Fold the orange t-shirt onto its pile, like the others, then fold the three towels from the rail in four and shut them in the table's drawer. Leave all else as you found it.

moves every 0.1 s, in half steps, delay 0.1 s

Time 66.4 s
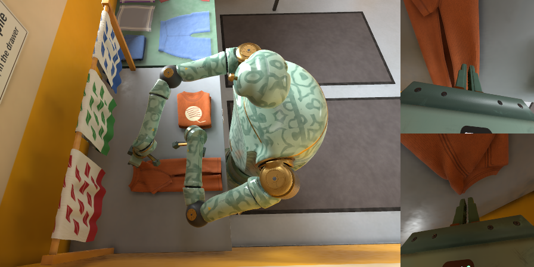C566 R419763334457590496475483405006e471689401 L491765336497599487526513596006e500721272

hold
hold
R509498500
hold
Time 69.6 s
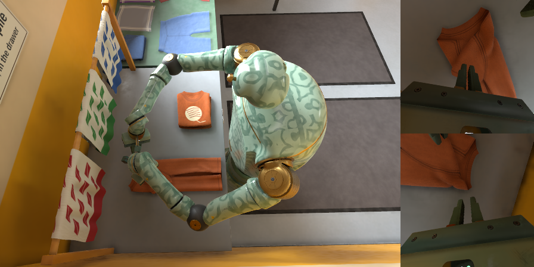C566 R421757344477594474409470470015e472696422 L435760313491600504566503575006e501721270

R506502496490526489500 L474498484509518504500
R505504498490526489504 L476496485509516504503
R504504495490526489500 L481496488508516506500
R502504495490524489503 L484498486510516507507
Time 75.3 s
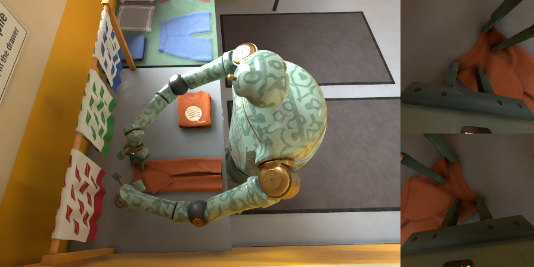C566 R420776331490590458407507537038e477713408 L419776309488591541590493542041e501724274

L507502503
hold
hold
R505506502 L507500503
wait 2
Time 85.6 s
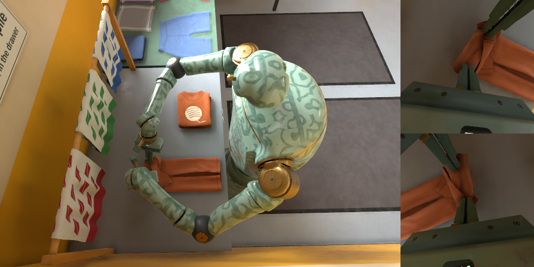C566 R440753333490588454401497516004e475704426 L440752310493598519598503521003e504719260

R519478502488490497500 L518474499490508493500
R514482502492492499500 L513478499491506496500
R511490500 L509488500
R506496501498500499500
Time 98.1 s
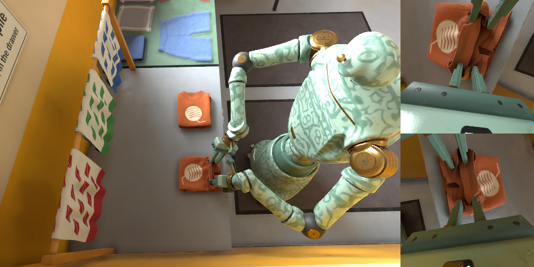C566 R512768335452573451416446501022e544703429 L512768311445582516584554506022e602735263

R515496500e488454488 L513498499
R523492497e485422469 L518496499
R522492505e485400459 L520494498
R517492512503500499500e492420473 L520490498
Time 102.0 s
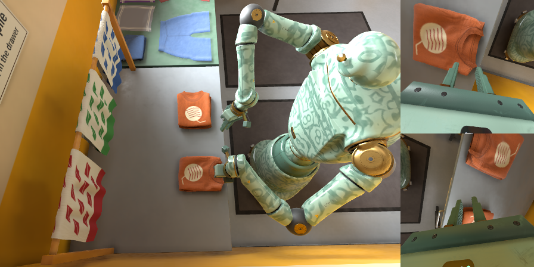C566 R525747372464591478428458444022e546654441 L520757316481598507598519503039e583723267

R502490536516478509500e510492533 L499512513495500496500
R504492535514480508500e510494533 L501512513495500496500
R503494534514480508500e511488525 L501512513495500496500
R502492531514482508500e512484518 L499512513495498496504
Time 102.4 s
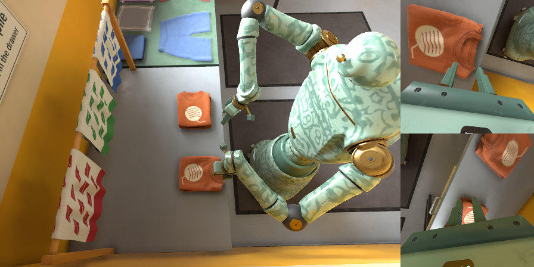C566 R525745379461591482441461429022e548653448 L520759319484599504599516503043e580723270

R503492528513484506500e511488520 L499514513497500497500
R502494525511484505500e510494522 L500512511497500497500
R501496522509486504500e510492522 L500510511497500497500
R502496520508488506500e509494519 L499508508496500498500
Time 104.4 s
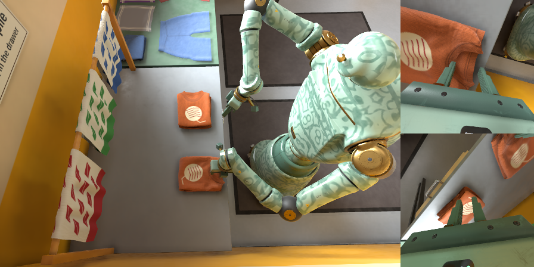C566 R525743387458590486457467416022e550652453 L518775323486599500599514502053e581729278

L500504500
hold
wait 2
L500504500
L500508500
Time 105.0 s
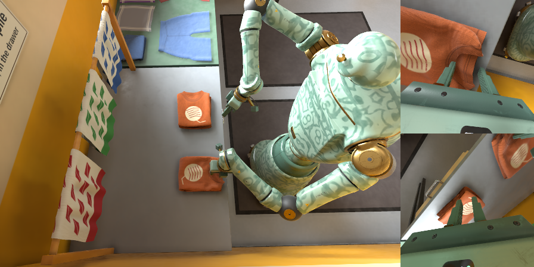C566 R525743387458590486457467416022e550652453 L518775323486599500599514502053e581729278

L500510500
L500510500
L500510500
hold
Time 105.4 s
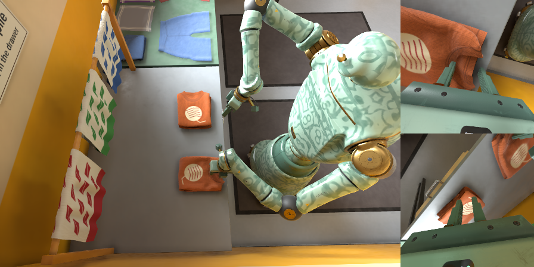C566 R526742387458590486457467416022e550652453 L518776323486599500599514502053e581730278

hold
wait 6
L498510499500498500491
L494508499499498502500
L491508500499500506492
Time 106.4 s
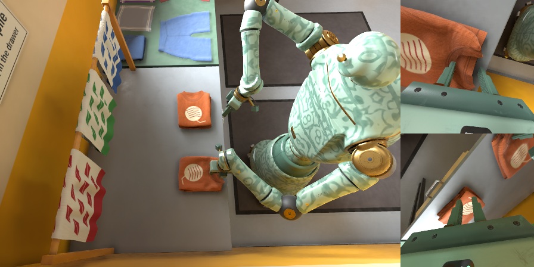C566 R526742387458590486457467416022e550652453 L518776323486599500599514503045e581730279

L489508500499500508500
L492508499499500508490
L489508500500500509490
L489506500500500511492
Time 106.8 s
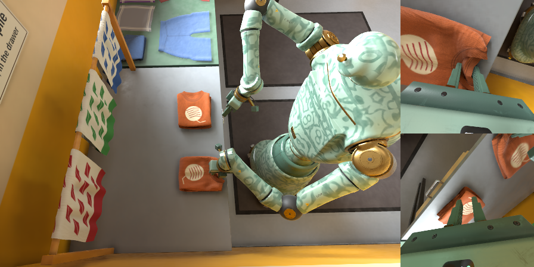C566 R526742387458590486457467416022e550652453 L516776323481598499598519503027e582730278

L487508499499500513500
L489508500500500515492
L490506498499500517500
L492504499500500515494
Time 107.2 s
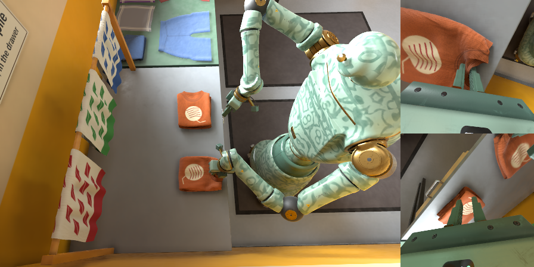C566 R526742387458590486457467416022e550652453 L513776323470595499595530503012e584732277

L494506499500500509494
hold
L498508499
hold
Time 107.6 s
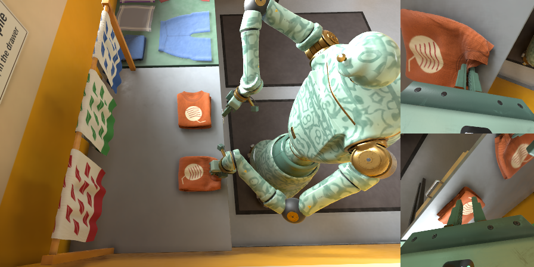C566 R526742387458590486457467416022e550652453 L513776323466594499594534503006e585732276

hold
L500510500
hold
hold
hold
L498510499
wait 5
L500508500
hold
L498510499
hold
hold
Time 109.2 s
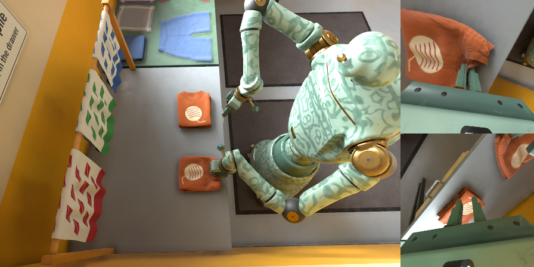C566 R526742387458590486457467416022e550652453 L513776323466594499594534503006e585732276

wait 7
L500508500
hold
L498510499
hold
hold
hold
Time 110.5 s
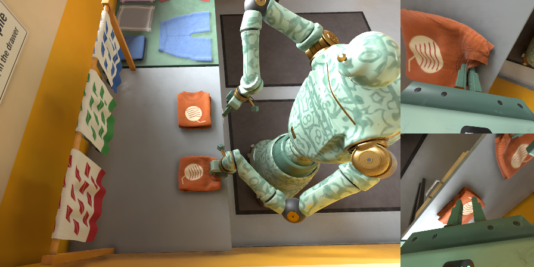C566 R526742387458590486457467416022e550652453 L513776323466594499594534503006e585732276

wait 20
L498498499499500502500
L498492499499500506500
L496484498499500508490
L497478501498500510500
L496472500500500511500
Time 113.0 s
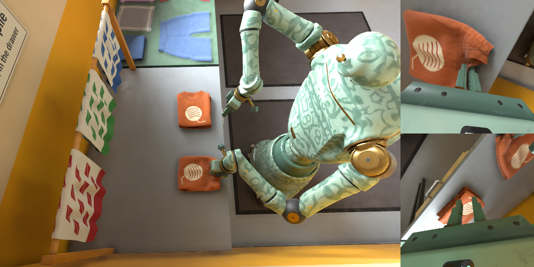C566 R525742387458590486457467416022e550652453 L512773323462592499592538502005e586732275

L496470500500500511500
L496472498500500511500
L498474499500500511500
L497478501500500509500
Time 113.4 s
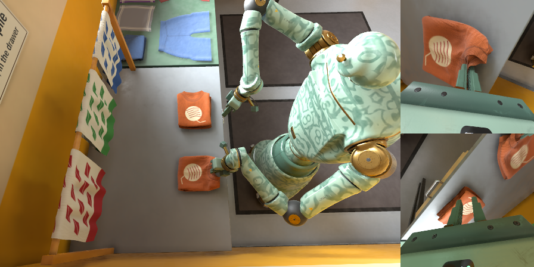C566 R525742387458590486457467416022e550652453 L511766323453588498588547502005e586731273

L497482501499500508500
hold
hold
hold
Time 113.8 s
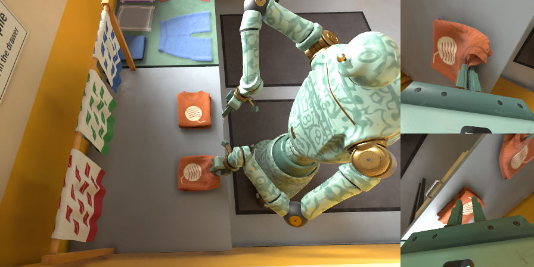C566 R525742387458590486457467416022e550652453 L511764323450587498587550502005e586731273

hold
R498502510503498499500 L496488500501500498500
R496500518503494499500e509502524 L489474500
R496500524504494500500e510510537 L487466501502500496500
R496502529504494500500e511518540 L486462503500500496500
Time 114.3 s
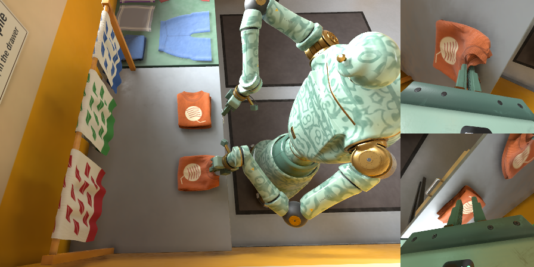C566 R525742390459590487459468415022e551653458 L509760323451587498587549502005e584728273

R495502531504492500500e515516546 L485458500500500496500
R494502534506490501500e516516542 L485456500500500496500
R493500536507490499500e519514546 L484454502501500494500
R492500538507492499500e520518544 L484452502501498494500
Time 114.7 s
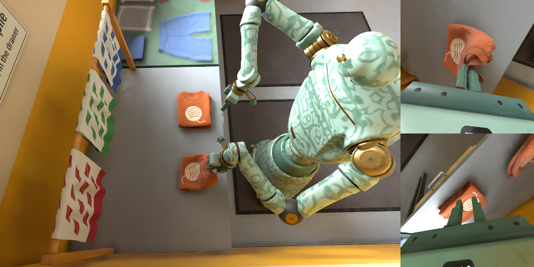C566 R524742397460591488464472411022e554658467 L506750323455589498589545502005e578723275

R492500542507492499500e524512541 L486450503501496492500
R492500544507490499500e526506540 L490450502502492490500
R492500544507488499500e528510541 L489448504501486487500
R492500544509488500500e527514538 L489446504502482486500
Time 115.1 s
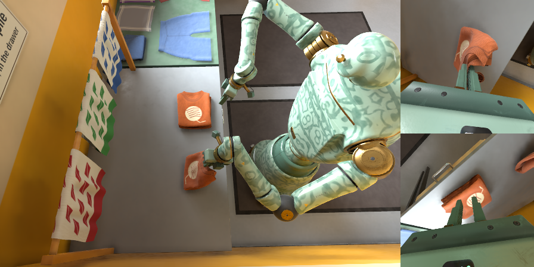C566 R521742406462592490471477407022e560661476 L503739324461592498592539507005e570715279

R493500547509488500500e529516539 L492450508502480486500e477466512
R490500548509488500500e531516538 L493456506502480486500e467442520
R490500548509488500500e530516535 L496464505502478486500e483454510
R490500548509490500500e529514533 L500470504503476488500e480444511
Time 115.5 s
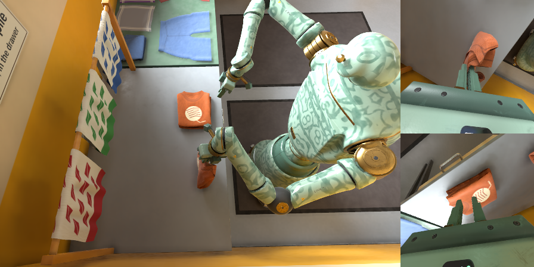C566 R519741416463593492480484403022e566665484 L501728325472596494594528521005e564704283

R491500546507490499500e528514530 L503480503503476493500
R491500546507488499500e529512528 L501478503502476495500
R493500545508488501500e528514525 L505482502502476495500
R492500544508490501500 L505482502502478495500
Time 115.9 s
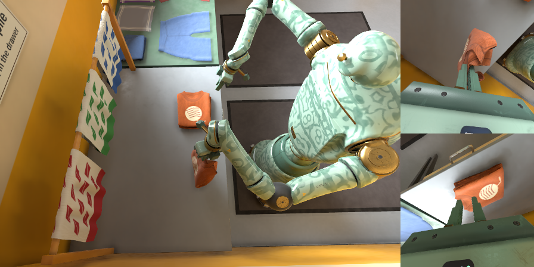C566 R517741426465593494488489401022e572669490 L501723326479597492590522538005e561696284

R490500542507490499500 L504486502502478495500
R492498538507490499500 L505488502504478495500
R493500536507492499500 L508490501504480495500
R494500534506492501500 L508492501502482496500
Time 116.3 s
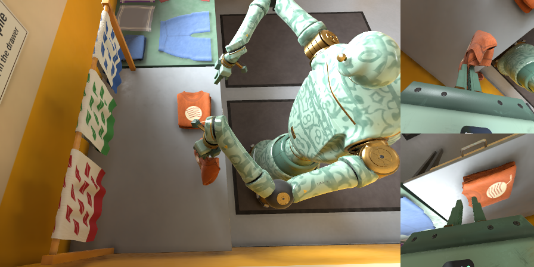C566 R516740435465594496496494400022e577670493 L502720326484598491583518553005e560691285

R494500533506492501500e519510512 L508496501502484496500
R495500531506494501500e517512512 L508498501502484496500
R495500526504494500500 L509500500502486496500
R496500520504494500500 L507498499503488497500
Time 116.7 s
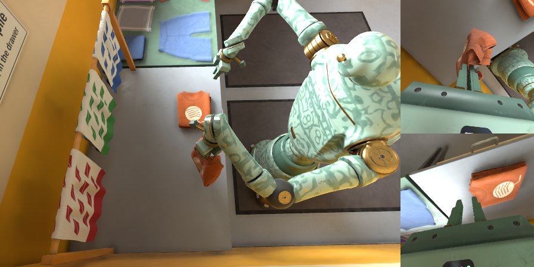C566 R514740442466594498501499400022e580672496 L504719327489599490576515563005e560688284

R499502513 L504500500
L503502499500498500500
R500502500
hold
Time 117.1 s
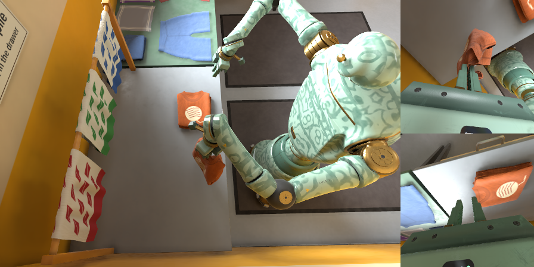C566 R514740445466594499503500400022e581672496 L505719327490599491574514566005e560687284

hold
hold
hold
hold
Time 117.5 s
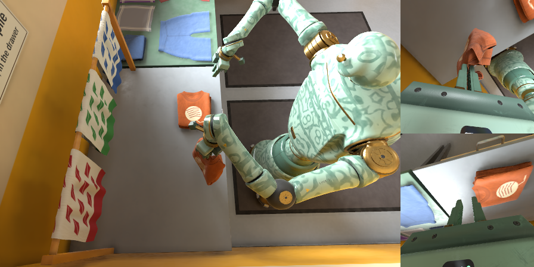C566 R514740445466594499503500400022e581672496 L505719326490599491574514566005e560687284

hold
hold
hold
hold
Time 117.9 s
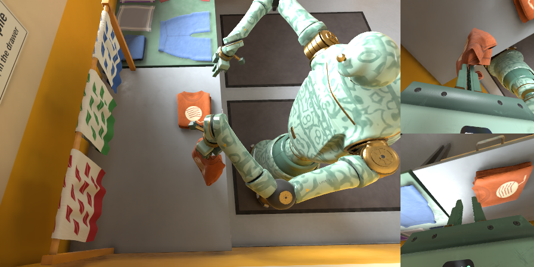C566 R514740444466594499503500400022e581672496 L505719326490599491574514566005e560687284

hold
hold
hold
hold
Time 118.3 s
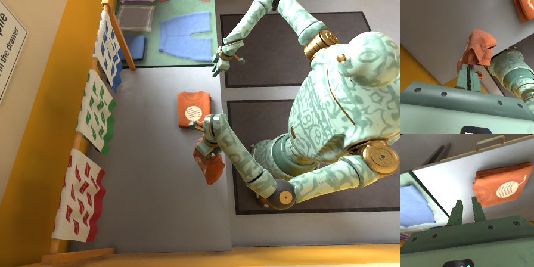C566 R514740444466594499503500400022e581672496 L505719327490599491574514566005e560687284

hold
hold
hold
hold
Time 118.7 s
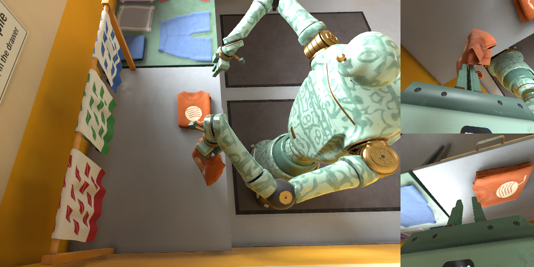C566 R514740444466594499503500400022e581672496 L505719327490599491574514566005e560687284

hold
hold
hold
hold
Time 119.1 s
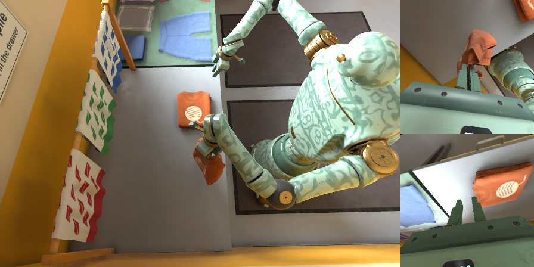C566 R514740444466594499503500400022e581672496 L505719326490599491574514566005e560687284

hold
hold
B501497500
B504488499
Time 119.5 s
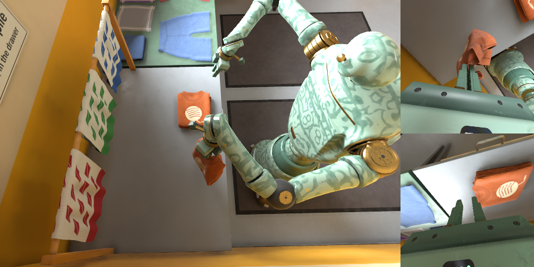C566 R514740445466594499503500400022e580672496 L505719327490599491574514566005e560687284

B507476497
B511465496
B514455495
B517447495
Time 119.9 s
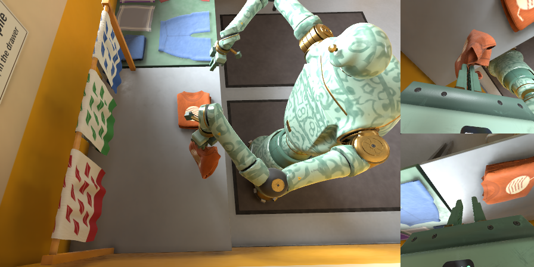C566 R508740460466594500502500400022e576672510 L498719342489599491575514565005e553687299

B518442494
B519439494
B519439493
B518441494
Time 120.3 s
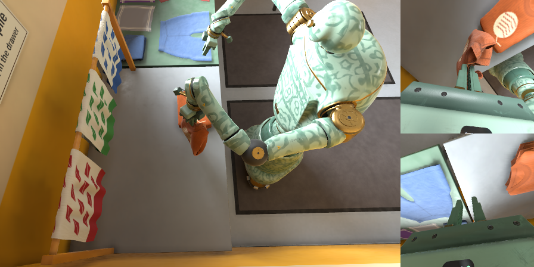C566 R499740487466594500500500400022e567672536 L486719369489599491576514564005e540687325

B517445494
B515451495
B512460496
B509471497
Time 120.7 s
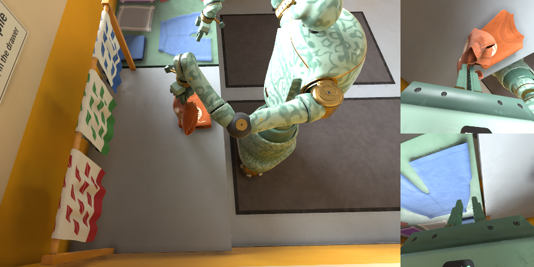C566 R491740510466594500499500400022e561672558 L477719393489599491577514562005e530687347

B506483498
hold
hold
hold
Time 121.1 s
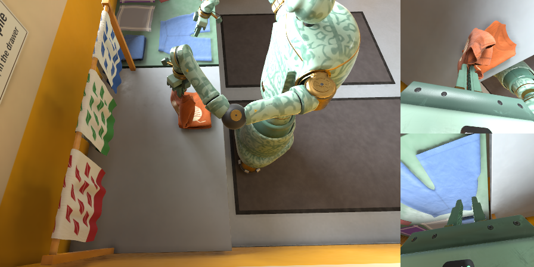C566 R490740514466594501498500400022e559672562 L475719397489599491577514562005e528687351

hold
hold
hold
hold
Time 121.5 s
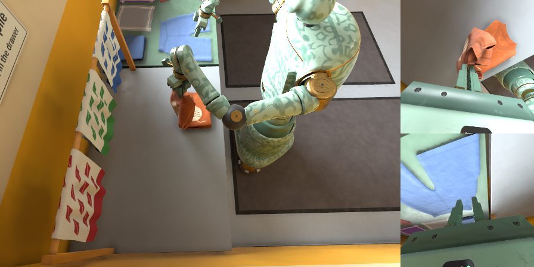C566 R490740514466594501498500400022e559672562 L475719397489599491577514562005e528687351

hold
hold
hold
hold
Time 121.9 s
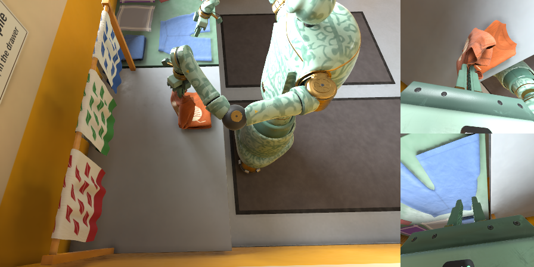C566 R490740514466594501498500400022e559672562 L475719397489599491577514562005e528687351

hold
L504502500499494502500
L507502499497486501500
L510500498497482501500
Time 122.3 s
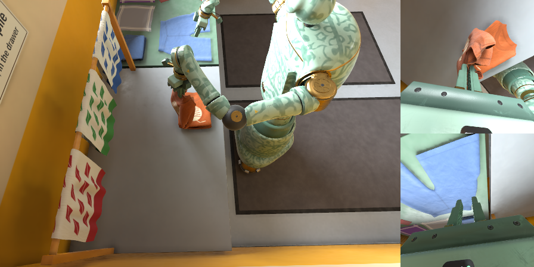C566 R490740514466594501498500400022e559672562 L476719397489599490574515566005e528686351

L510500498497480501500
L512502499495478502500
L514502497495474502500
L514500497497472503500
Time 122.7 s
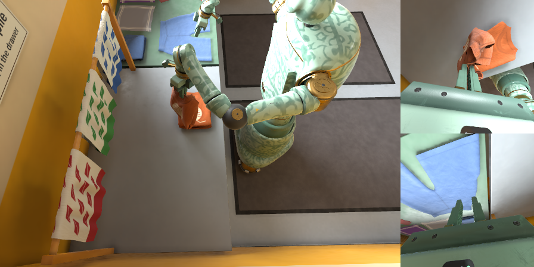C566 R490740514466594501498500400022e559672562 L478719396490598485562518577005e528683350

L514502497497472503500
L516502498495470502500
L517502496495470502500
L517500496495470502500
